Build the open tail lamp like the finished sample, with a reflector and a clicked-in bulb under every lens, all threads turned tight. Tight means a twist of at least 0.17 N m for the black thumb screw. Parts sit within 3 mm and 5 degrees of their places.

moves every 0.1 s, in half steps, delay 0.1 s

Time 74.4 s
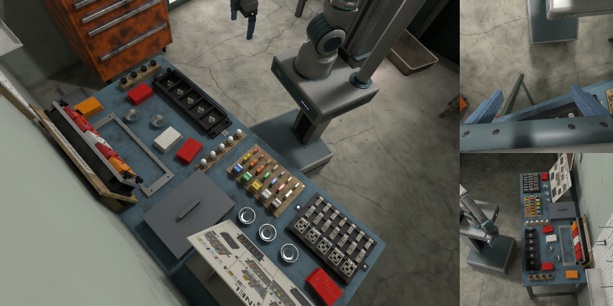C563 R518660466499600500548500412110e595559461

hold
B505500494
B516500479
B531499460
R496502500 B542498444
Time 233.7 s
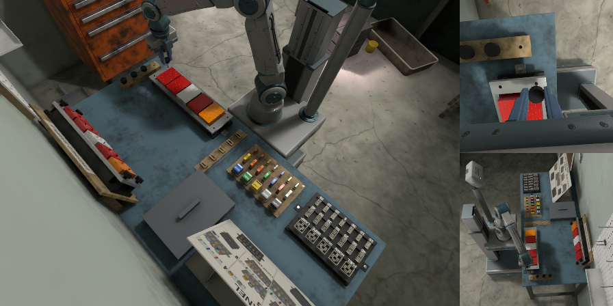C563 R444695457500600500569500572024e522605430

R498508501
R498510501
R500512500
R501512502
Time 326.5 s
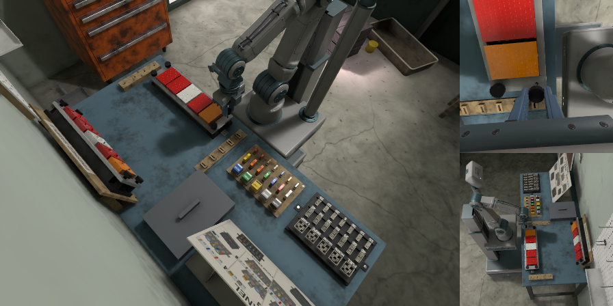C563 R509695395500600500569500572024e573605447

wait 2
R500504500
R500506500
R500510500
R500512500
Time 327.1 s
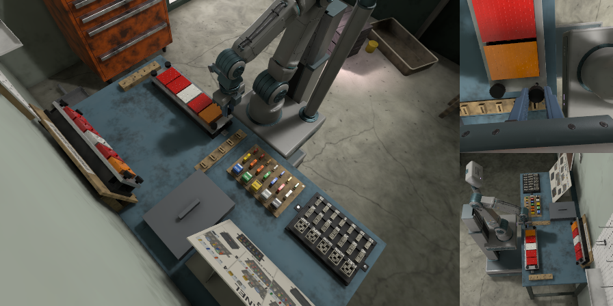C563 R509696395500600500569500572024e573605447

R500512500
R500512500
R500512500
R500512500
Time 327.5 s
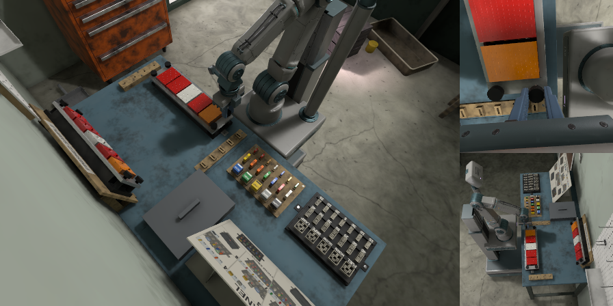C563 R509698395500600500569500572024e572605446

R500512500
R500510500
R500508500
hold
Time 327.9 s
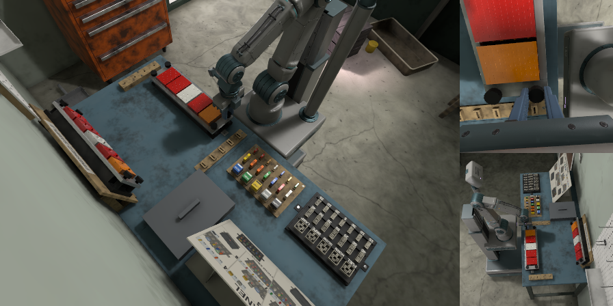C563 R509700395500600500569500572024e571605445

R499502498
hold
hold
hold
R500500500
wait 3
R500500500500500500510
R500500500500500500507
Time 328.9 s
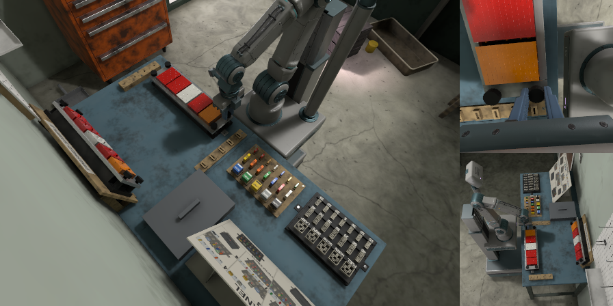C563 R509701395500600500569500572024e571605445

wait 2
R500498500
R499490498
R499486498500482500500
R499490498500438500500
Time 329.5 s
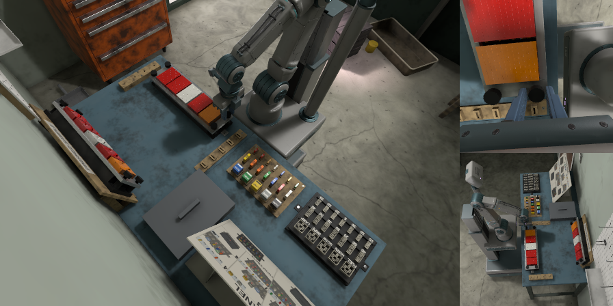C563 R509700395500600500569500572031e571605445

R500496500498400501500
R500500500500382500500
R500500500500380500500
R497500500500380500500
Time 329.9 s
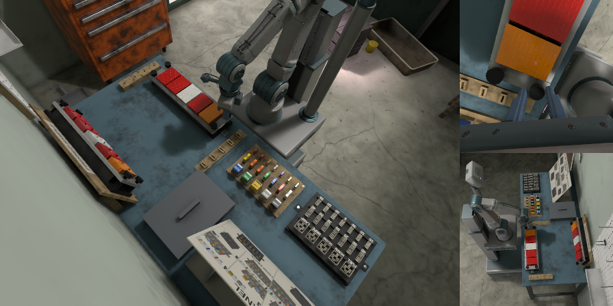C563 R509699395500600500518500598031e569605450

R498500501500398500500
R500500500500440500500
hold
R500500500
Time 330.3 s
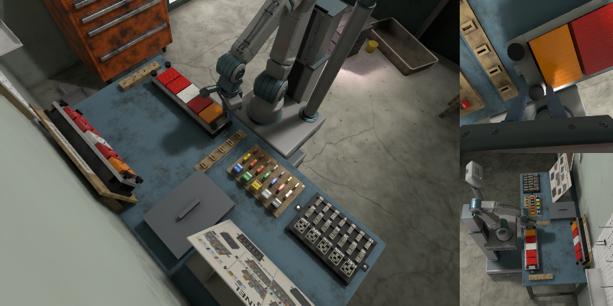C563 R509699395499600500454500589031e564605454

hold
R500500500500520500481
R500500500500564500500e519498482
R500500500500604500500
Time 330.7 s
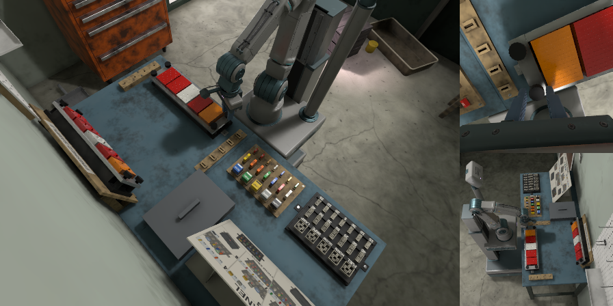C563 R509699395500600500455500589024e564605454

R500500500500622500500
R502500499500626500500
R502500499500626500500
R500500497500626500500
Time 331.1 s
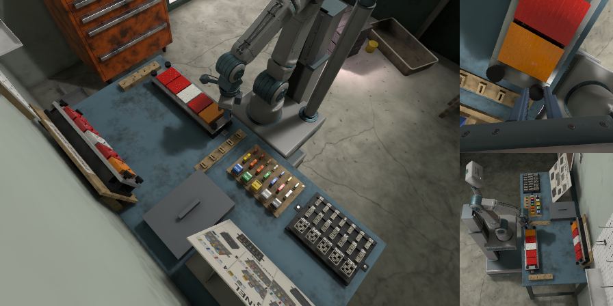C563 R509699395500600500532500595023e569605449

R500500497500626500500
R500500497500626500500e525500468
R500500497500626500500
R500500497498626501500
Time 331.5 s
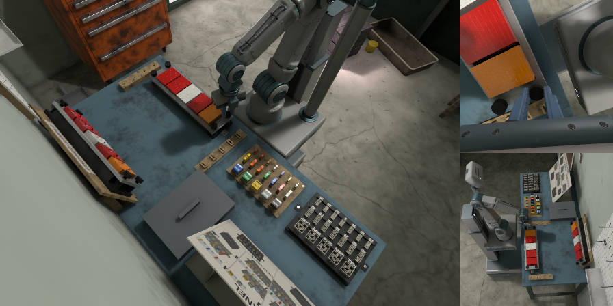C563 R509699395500600500594500535023e574605443

R500500497498626501500
R499500496501626502500
R497500497501626502500e510502481
R497498497498624501500e503500495
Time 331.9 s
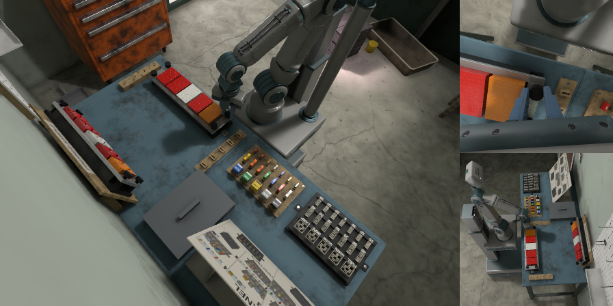C563 R509699395500600500586500449023e578605437

R497498497498624501500e501500504
R497498497500626503500e498500504
R497498497500626503500e501500502
R496498498500626503500e500500500
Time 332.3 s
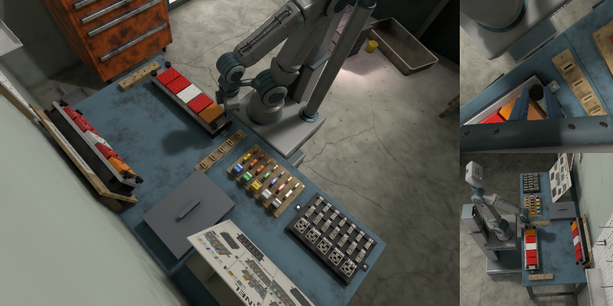C563 R509699395500600500527500404023e578606437

R497498500500626500500e498500501
R497498500500626500500e498500501
R497498500500626500500e500500503
R497498500501626502500e502500499
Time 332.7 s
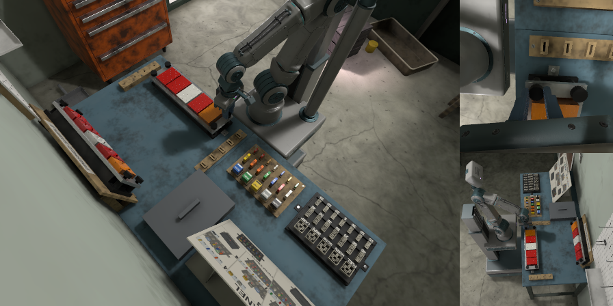C563 R509699395500600500433500425023e578605437

R497498500501626502500e503500500
R498498501501626502500e503500497
R498498501500624503500e503500500
R500498500500626503500e504500499
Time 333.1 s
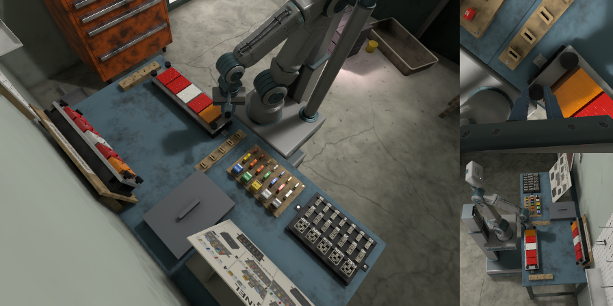C563 R509699395500600500400500505023e578605437

R500498500501626502500e503502500
R500498500500596500500
R500498500500548500500
hold
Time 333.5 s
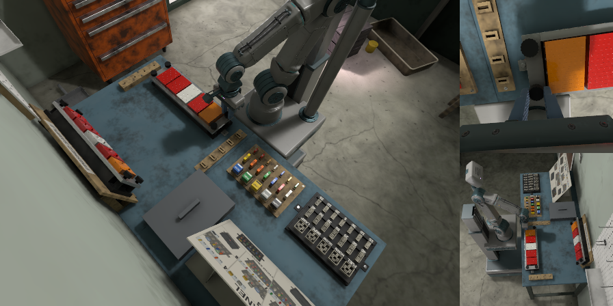C563 R509699395500600500435500576023e579606436

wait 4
R502496499
hold
hold
R500500500
hold
hold
hold
